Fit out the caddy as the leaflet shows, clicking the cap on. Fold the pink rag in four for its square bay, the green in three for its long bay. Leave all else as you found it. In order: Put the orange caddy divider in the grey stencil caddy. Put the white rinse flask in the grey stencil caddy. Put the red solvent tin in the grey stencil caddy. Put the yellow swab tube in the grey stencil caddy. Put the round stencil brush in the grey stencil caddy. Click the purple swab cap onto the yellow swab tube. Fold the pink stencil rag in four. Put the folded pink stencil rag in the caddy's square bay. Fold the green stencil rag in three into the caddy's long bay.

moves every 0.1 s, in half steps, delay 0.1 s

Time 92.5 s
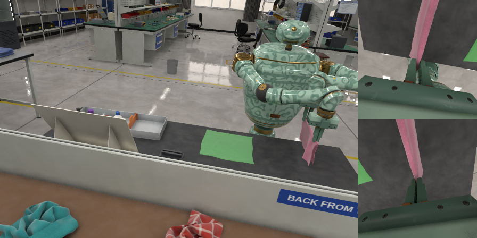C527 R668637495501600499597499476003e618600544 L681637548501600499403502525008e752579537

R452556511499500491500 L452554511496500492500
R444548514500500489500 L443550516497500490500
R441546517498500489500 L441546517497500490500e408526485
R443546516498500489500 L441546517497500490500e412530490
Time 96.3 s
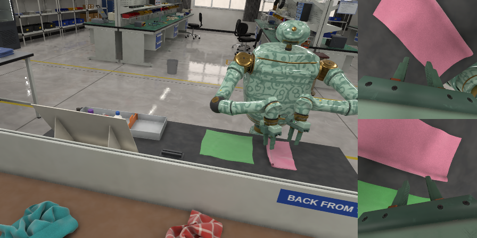C527 R630664523514599495519492402039e567628567 L666664531490599491479507598039e745608539

R541500535511560493500 L506500460510566508500
R537500528509554493500e511506498 L503500467510558508500
R522500516506534494500 L500498481505536504500
hold
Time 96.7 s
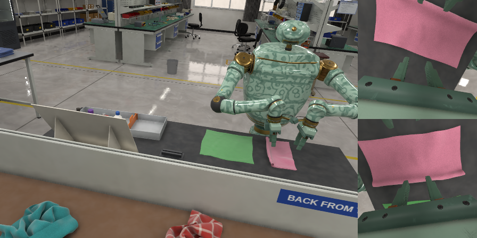C527 R637664530516599495480498402039e568628566 L667664524483599503519500598039e747610540

hold
hold
R513520500500500500530 L514506507500502500500
R523540500500502500540 L523510512
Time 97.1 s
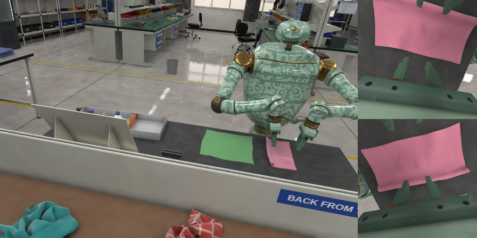C527 R638664530517598496475500403039e568629566 L667664523483599504525500597039e746610540

R525550500499502502540 L518506510
R517546500497500501513 L507500505
R508540501498500499500
R502528501
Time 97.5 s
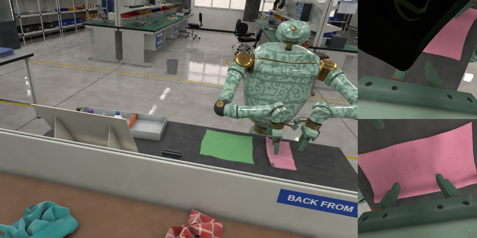C527 R643673530516599496474500403085e573634568 L671665525483599505526500597039e750611541

R490514503
R482508504e488508515
R476508507e485508518
R472508507
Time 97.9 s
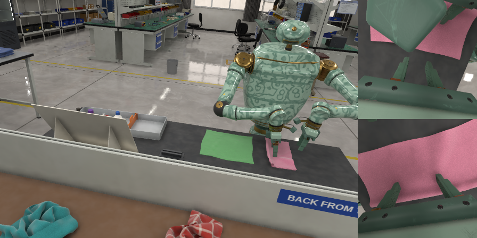C527 R642676530517598495474500403085e573636571 L671665525483599505526500597039e750611541

R472508507
R474508508
R481508506
hold
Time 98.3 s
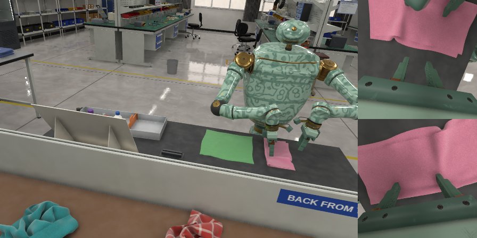C527 R638676532518598495474500404085e569636573 L671665525483599505526500597039e750611541

hold
hold
R493494502 L480504503
R492480504501500503490 L463510508
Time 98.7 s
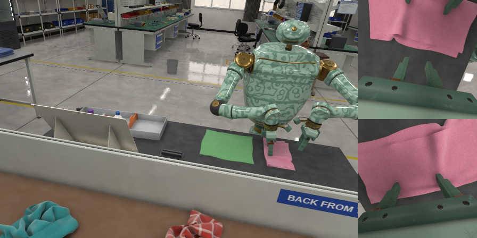C527 R637676532517598495474500403085e568636573 L670665525483599505526500597039e750611541

R492474506500500500490 L459514509e465518496
R491478507500500500465 L468516508
R488488509 L483520505
R488500509 L495524502
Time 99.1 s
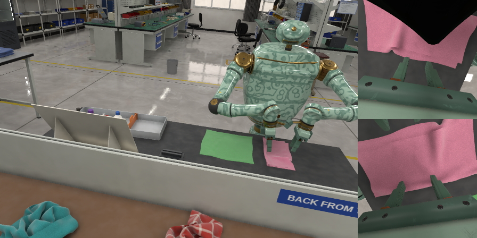C527 R634672533517598495474500403040e565633572 L663669526484599505526500597039e742614540

R494516506 L500532500
R499526504 L500538500
R499528502 L500534500
R500524500 L502526501
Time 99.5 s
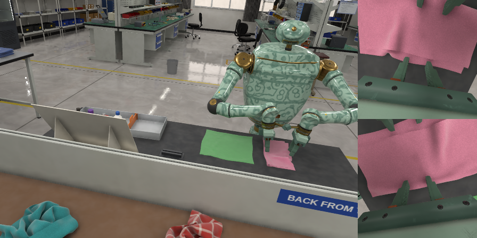C527 R633676534517598496474500403040e565635574 L662676526484599505526500597039e742618542

R500514500 L501514503
R500516500
R500516500500500500490 L502508501500500500490
R500516500500500500490 L502508501500500500490
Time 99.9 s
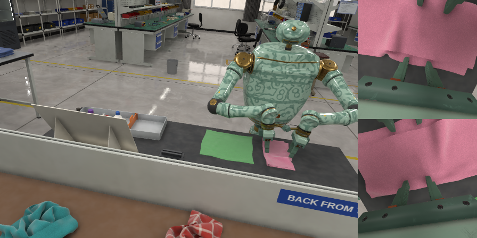C527 R633676534517598495474500403031e565635575 L662677526483598504526501597035e742619543

R500516500500500500490 L502508501503500499490
R500516500500500500490 L500508500503500499490
R500516500500500500490 L500508500501500498490
R500516500500500500490 L501508503500502500490
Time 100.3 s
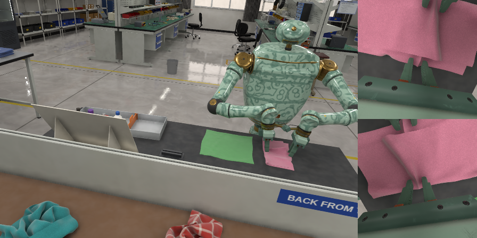C527 R633676534517598495474500403015e565635575 L662677526483599504526501597017e741619542

R500516500502500501493 L501508503502502501492
R500516500502500501493 L501508503503500499495
hold
hold
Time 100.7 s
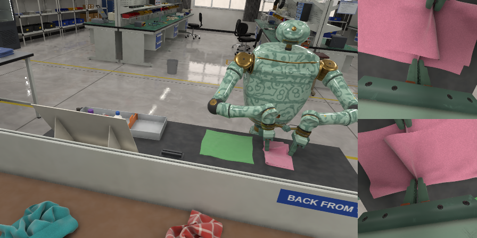C527 R633676534517598495474500403005e565635575 L662677526483599504526501597003e742619542

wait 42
R499488502 L499480502
R499458502e495484485 L499448502
R502430501500500500495 L500422500
R502418505 L504414508
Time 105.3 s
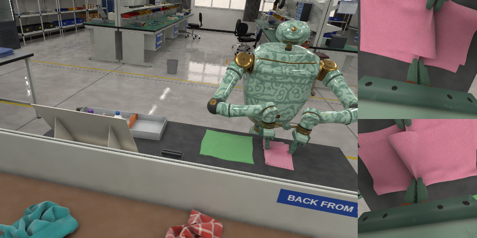C527 R633673534517599496474500403004e565634573 L662672526484599504526500597003e742616541

R505416510 L506412513
R508416513502500501500 L512412521503498497500
R515416524511492506500 L519416536510492491500
R519416536519484511500 L525418549516488484500
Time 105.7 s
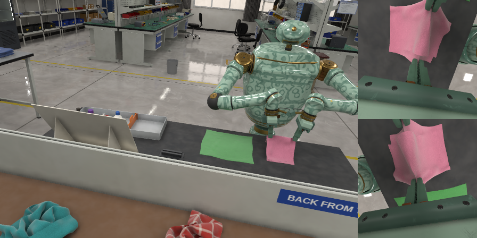C527 R635653536516599496475500403002e563618562 L664651530485599505525499597003e744600536

R525420545524482515500 L532424560517486481500
R528424548524482515500e541412444 L534430565518484479500
R528432548523482512500 L533438562517486481500
R523444542519486511500 L528446554514488484500
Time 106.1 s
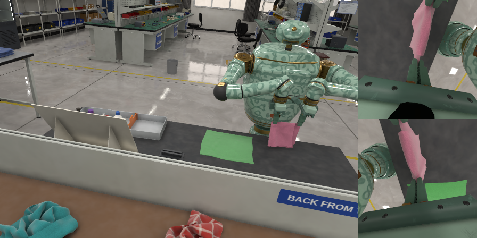C527 R640638544508599511486512402002e568603552 L670638540495599514514487598003e745586534

R514468526513492507500 L516468533
R506488508
L501500503503500499500
L500500500503500499500
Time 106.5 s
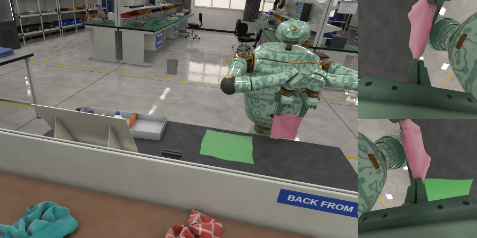C527 R643630550502598521492521403002e573594548 L674630547501598520508480598003e745578535

hold
hold
R499500502
hold
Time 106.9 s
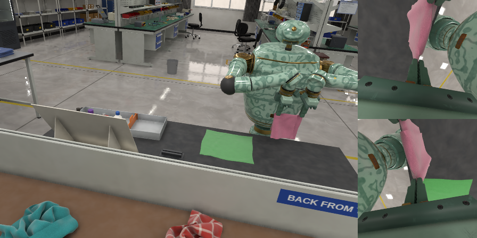C527 R643630550502598521492521403002e573594548 L674630547502598521508479598003e745578534

B499498500
B498494500
B498489499
B497485499
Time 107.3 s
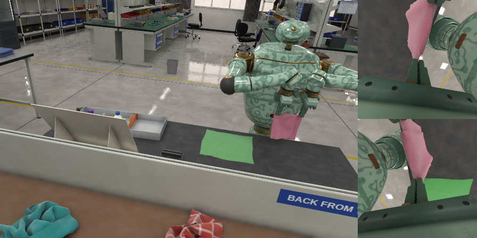C527 R642630550502598521492521403002e571594549 L672630548502598521508479597003e743578535

B496482499
B495478499
B494474498
B493471498
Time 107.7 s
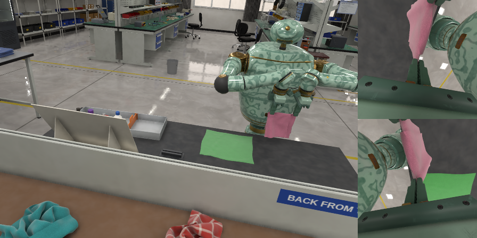C527 R635630552502598521492521403002e564594551 L665630550502598521508479597003e736578537

B492467498
B491464498
B491461498
B490457497
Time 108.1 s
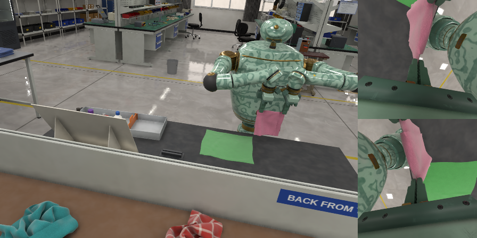C527 R618630558502598521491521403002e546594557 L649630555502598521509479597003e718578542

B489454497
B489452497
B488450497
B488448497
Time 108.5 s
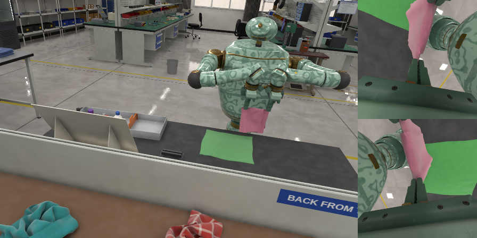C527 R598630565502598521490521403002e525594565 L629630562502598521510479597003e697578548

B487447497
B487445497
B487443497
B486442497
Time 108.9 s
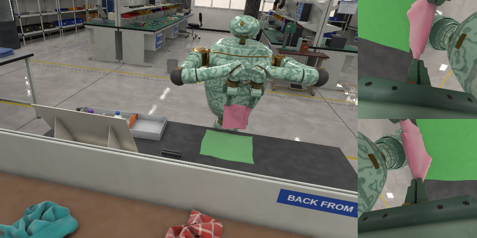C527 R575630573502598521489521403002e502594574 L605630569502598521511479597003e673578555

B486442496
B486441496
B486441496
B486441497
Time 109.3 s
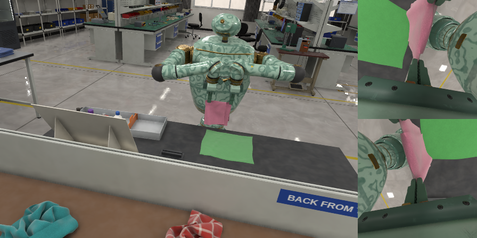C527 R553630581503598521488521403002e483594581 L583630577503598521511479597003e654578561

B486442497
B486442496
B487443496
B487444497
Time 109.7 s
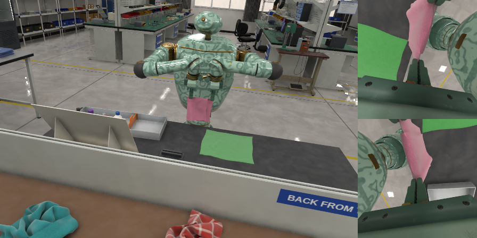C527 R528630590503598521487521403002e457594591 L558630586503598521513479597003e629578570

B487446497
B487448497
B488450497
B489451497
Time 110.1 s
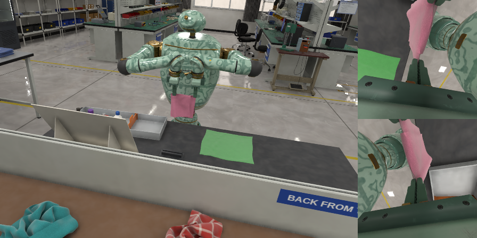C527 R504630599503598521486521403002e434594601 L534630595503598521513479597003e605578578

B489454497
B490457497
B491460498
B491463498
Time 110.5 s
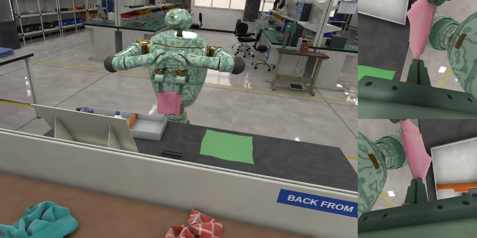C527 R484630606503598521486521403002e414594609 L514630602503598521514479597003e585578584

B492466498
B493469498
B493473498
B494477498
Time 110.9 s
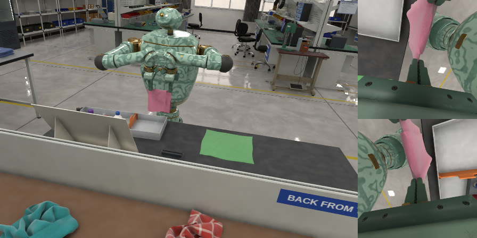C527 R470630612503598521485521403002e400594615 L500630608503598521515479597003e570578589

B496481499
B497485499
B497488499
B498492500
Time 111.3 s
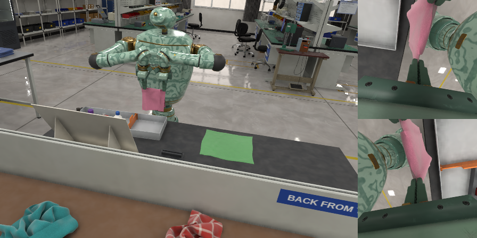C527 R461630616504598521485521403002e391594619 L491630611503598521515479597003e562578592

hold
hold
hold
hold
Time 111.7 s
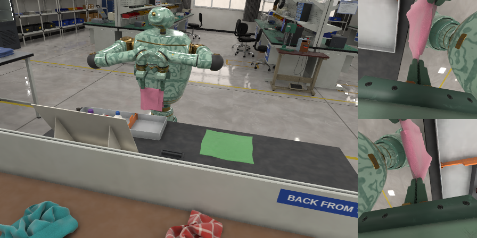C527 R459630616503598521485521403002e389594620 L490630612503598521515479597003e560578593

hold
hold
hold
hold
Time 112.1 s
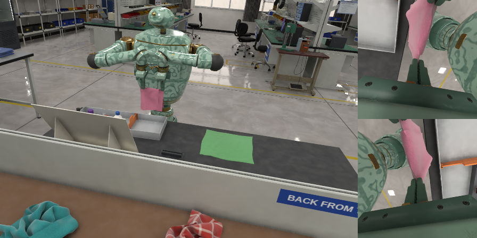C527 R459630616503598521485521403002e389594620 L490630612503598521515479597003e560578593

hold
hold
hold
hold
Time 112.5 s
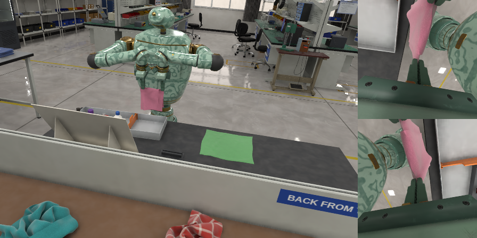C527 R459630616503598521485521403002e389594620 L490630612503598521515479597003e560578593

hold
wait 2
R507524498 L507524498
R513548494 L513548494
R515562488500498500500 L515562488
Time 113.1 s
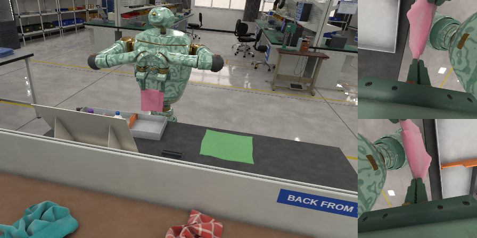C527 R460634616503598521484521403002e390595620 L490634611504598521515479597003e560579593

R511562481e516558508 L512560479
R506552466498500499500e516552508 L504552463497500501500
R499540449496500501500 L500538447496500501500
R495528437494500500500 L495526437494500500500
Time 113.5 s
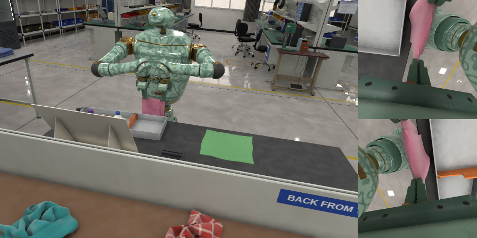C527 R462646610503598521485521403002e393606621 L492646605503598520515480597003e563589594

R490518431494500500500 L492518433
R488514430494500500500 L490516433496498501500
R490516431494500500500e522518499 L488516432495498502500
R490518431493500502500e528522499 L488520432493500502500
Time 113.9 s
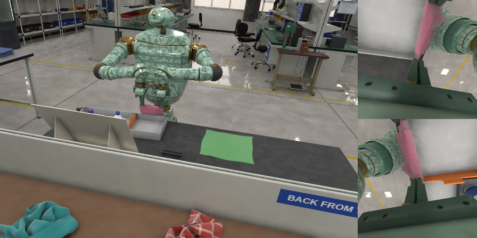C527 R460651595503598518485518403002e397610621 L490651591503598518515482597003e560592594

R490524433490500503500 L490524433491500501500
R490528433487500502500 L489528435487500502500
R491532435485498501500 L488532437486500504500
R491534435485498501500 L490536439486500504500
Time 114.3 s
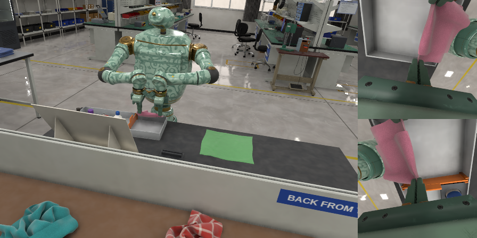C527 R458658579502599511485511402002e404616621 L488658575502599510515489598003e555598594

R491536435484500503500 L490538439484500503500
R491540440482500502500 L489542441482500502500
R492544444480500502500 L490546444482500502500
R494546451480500502500 L491546452483500505500
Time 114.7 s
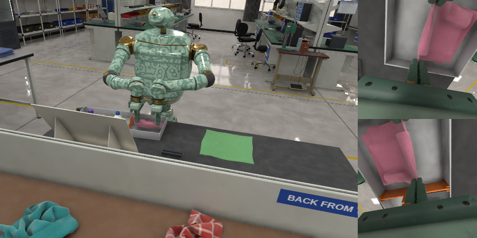C527 R456667567500600500485500401002e411621622 L486667562501600500515500599003e550604595

R495544460484500503500 L492542463486500504500
R497526478 L495526479490500503500
hold
R500498500
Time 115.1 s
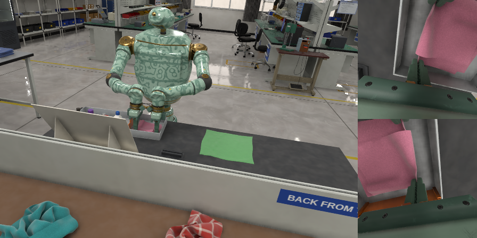C527 R455673561499600494485494401002e414624623 L485673557499600494515506599003e548608596

R500498500498500499500 L499498502498500499500
hold
hold
hold
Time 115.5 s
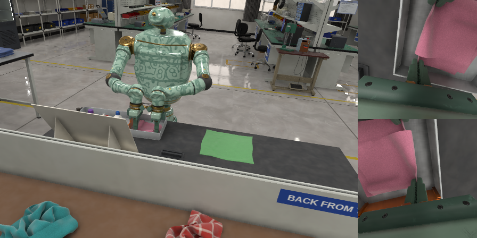C527 R455673561499600493485493401002e413624623 L485673557499600493515507599003e548608596

hold
R499498502500500500512 L501498503500500500511
R501498504 L501500504
hold
R501496503 L499496502
R500478500 L499476502
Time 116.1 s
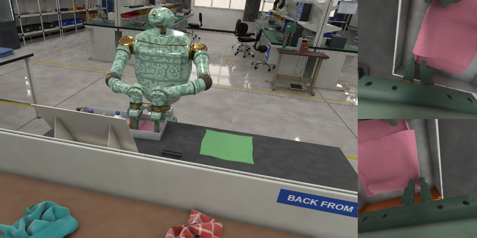C527 R455673562499600493485493401014e413624623 L485673557499600493515507599014e548608596

R500458500 L499456502
R501444503 L501442503
R501436503 L499436502
R499434502e496474488 L499434502
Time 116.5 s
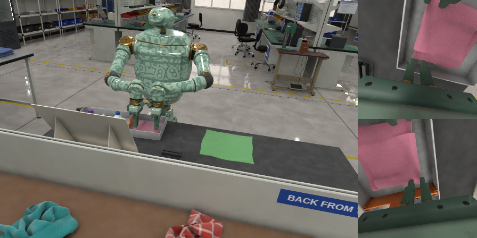C527 R455666562499600493485493401014e412621622 L485665557499600493515507599014e550604595

R497436501e496472486 L499436502
R499442502 L500440500
R499448502 L500448500
R500468500 L501470503
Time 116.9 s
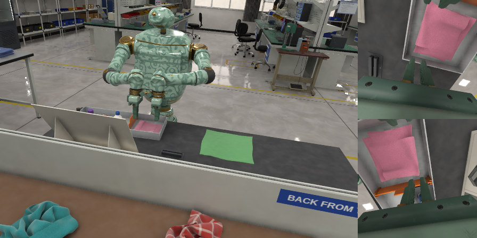C527 R455652562499600493485493401014e410615619 L485652557499600493515507599014e551596593

L501490503
hold
hold
hold
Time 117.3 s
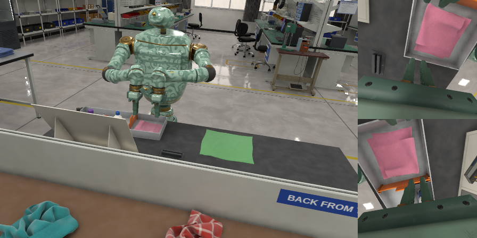C527 R455648562499600493485493401014e410612618 L485648557499600493515507599014e551594593

B501504500
B502511499
B503519498
B504527498
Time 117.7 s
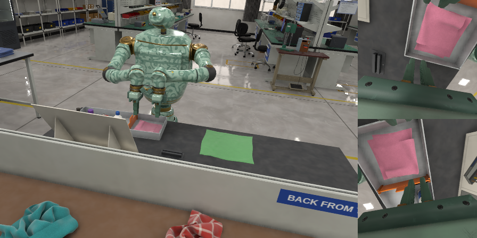C527 R456648561499600493485493401014e412612617 L487648557499600493515507599014e553594592

B505535498
B506542497
B508548496
B509554495
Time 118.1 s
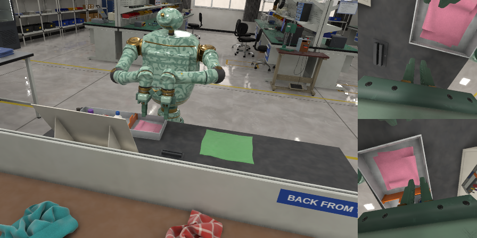C527 R470648557499600493484493402014e425612613 L500648552499600493516507598014e566594587

B509560495
B510564495
B511567495
B511569495
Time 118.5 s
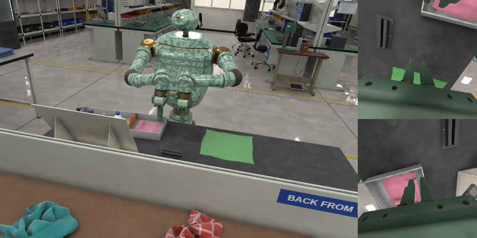C527 R495648548499600493482493402014e455612604 L525648543499600493518507598014e595594575

B511570495
B511571495
B511570494
B511569494
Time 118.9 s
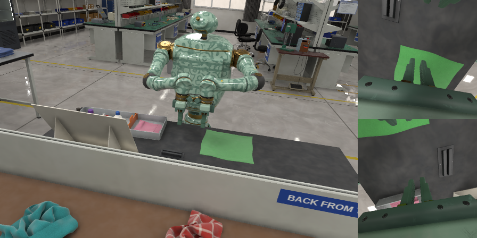C527 R518648540499600493481493402014e476612597 L548648534499600493519507598014e615594567

B510566495
B510563495
B509558496
B508553496
